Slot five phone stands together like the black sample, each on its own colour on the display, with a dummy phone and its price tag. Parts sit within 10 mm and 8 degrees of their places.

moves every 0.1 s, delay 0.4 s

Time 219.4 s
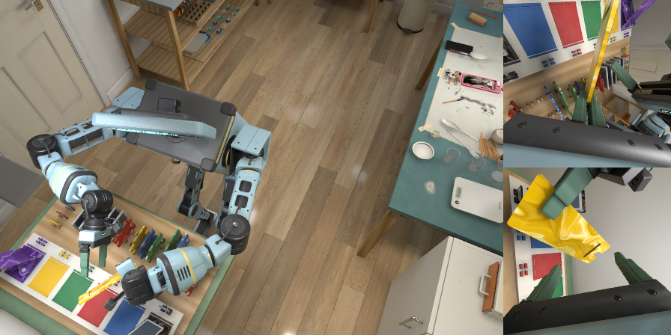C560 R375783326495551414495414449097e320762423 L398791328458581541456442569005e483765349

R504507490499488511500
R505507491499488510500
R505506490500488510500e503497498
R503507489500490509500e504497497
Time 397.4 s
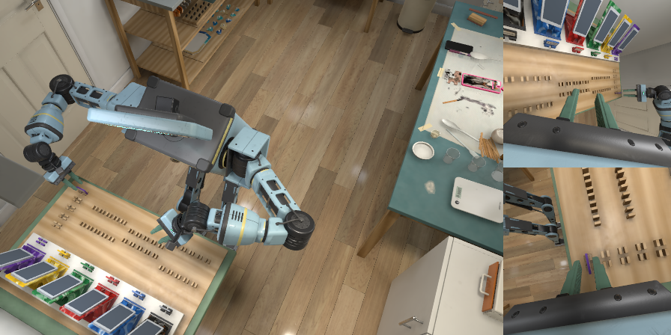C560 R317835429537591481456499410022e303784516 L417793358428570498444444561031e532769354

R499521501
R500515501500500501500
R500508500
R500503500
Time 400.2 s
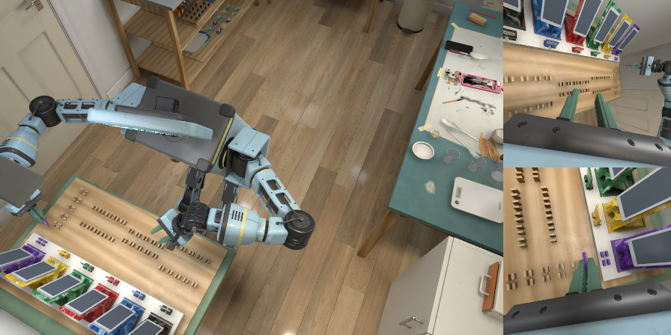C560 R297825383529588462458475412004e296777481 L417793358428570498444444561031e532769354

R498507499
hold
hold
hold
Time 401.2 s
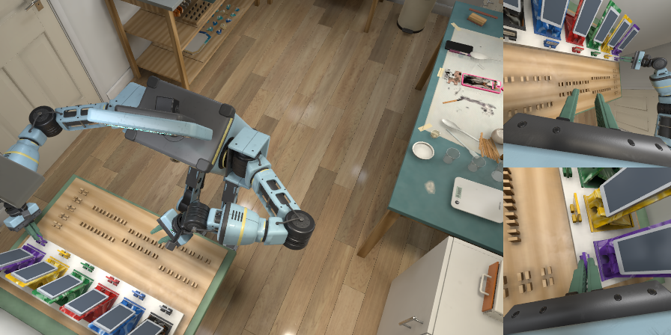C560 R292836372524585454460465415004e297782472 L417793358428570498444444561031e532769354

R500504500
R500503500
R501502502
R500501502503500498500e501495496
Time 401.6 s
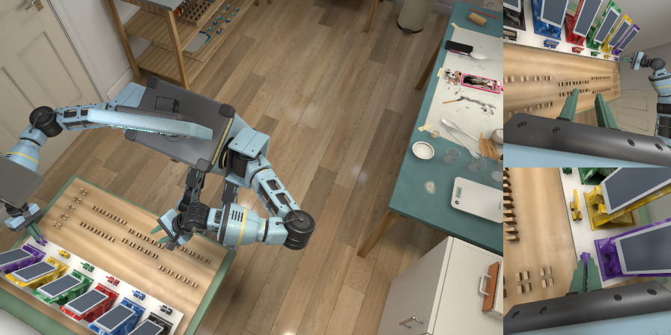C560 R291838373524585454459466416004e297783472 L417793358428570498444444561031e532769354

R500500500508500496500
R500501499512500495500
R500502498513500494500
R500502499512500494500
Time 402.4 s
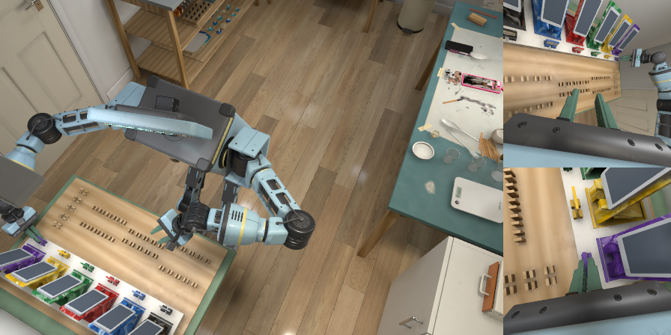C560 R291839372531590469457484411004e298781463 L417793358428570498444444561031e532768354

hold
hold
R500500500
hold
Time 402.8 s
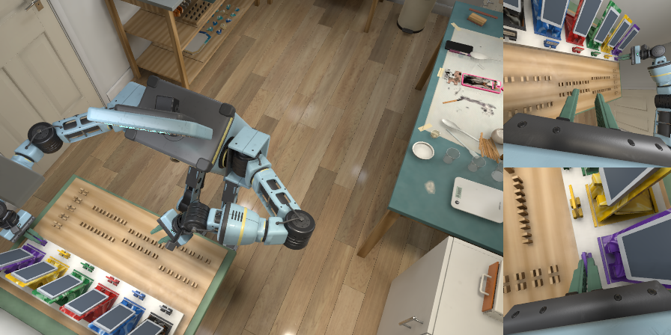C560 R291840371537591481456499410004e302782453 L417793358428570498444444561031e532768354

hold
R500500500500500500518
hold
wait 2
R501493501
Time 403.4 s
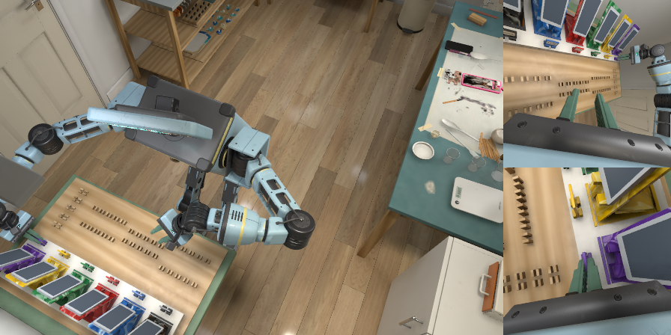C560 R291840371538591482456500410006e302782451 L417793358428570498444444561031e532768354

R501482502
R503472507
R507464515e493482521
R511463524e491480530
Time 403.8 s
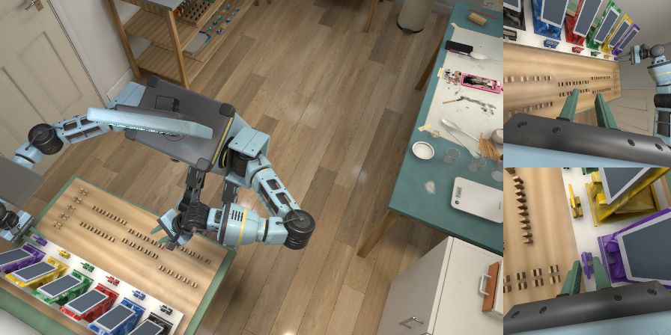C560 R291840372538591482456500410022e302782451 L417793358428570498444444561031e532768354

R514467531
R515470532
R514475529
R511482522
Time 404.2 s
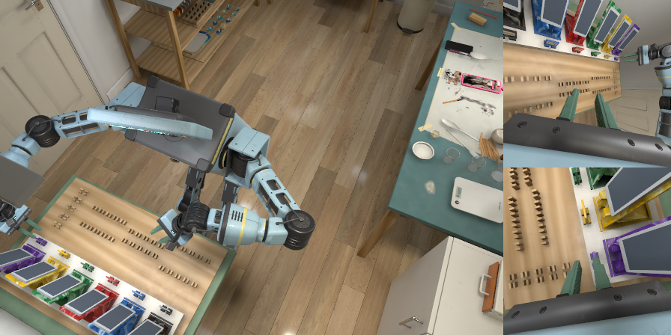C560 R293827376537591481456500410022e300777457 L417793358428570498444444561031e532769354

R506489513
R503495506
R501498502
hold
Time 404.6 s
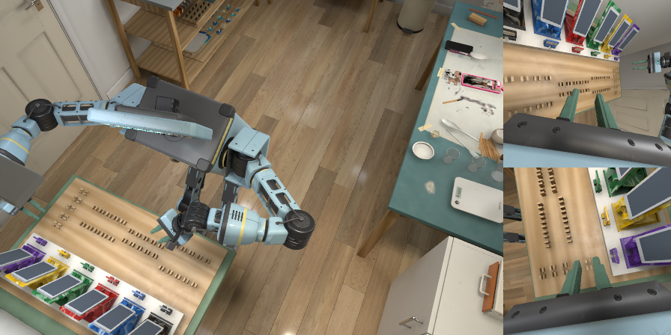C560 R299815389537591481456499410022e297773472 L417793358428569498444444561031e532769354

hold
hold
hold
hold
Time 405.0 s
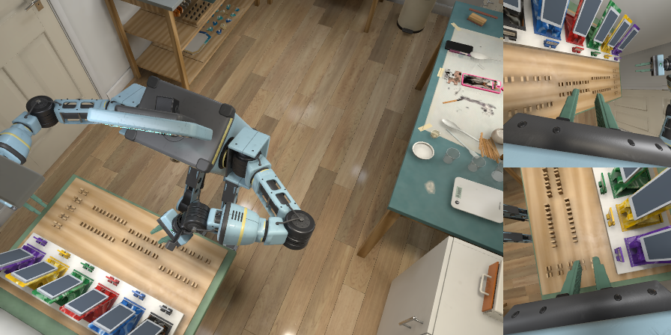C560 R301813392537591482456500410022e297772476 L417793358428570498444444561031e532769354

hold
hold
hold
hold
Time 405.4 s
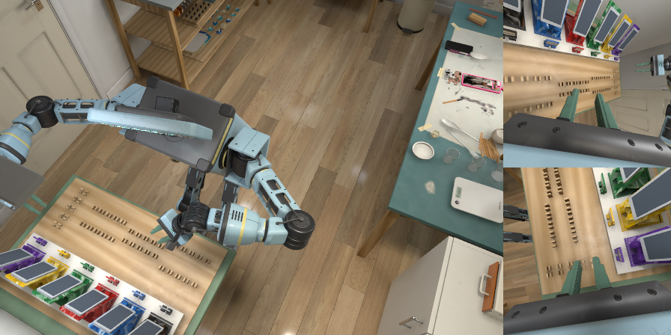C560 R301813392538591482456500410022e297772476 L417793358428570498444444561031e532769354

hold
hold
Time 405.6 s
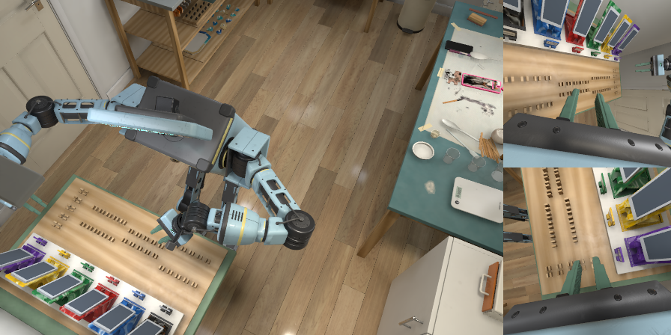C560 R301813392538591482456500410022e297772476 L417793358428570498444444561031e532769354

hold
hold
hold
hold
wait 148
done
